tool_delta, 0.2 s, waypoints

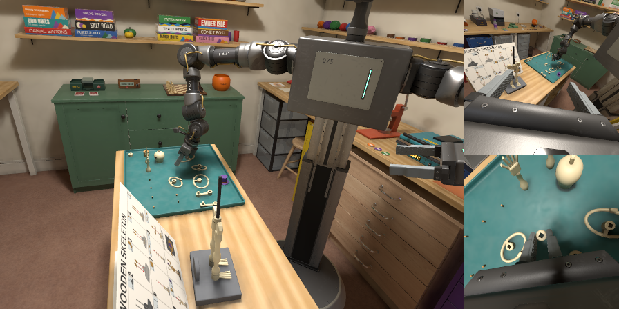R -208 659 1177, -46 88 5, 13 1 99, 20. L 385 258 540, -80 28 54, 56 0 83, 110. Base. Camera 726, 3 45 89, 100 -8 0

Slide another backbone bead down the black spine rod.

R498442486506500489491 L500499500500500500500 B500500500
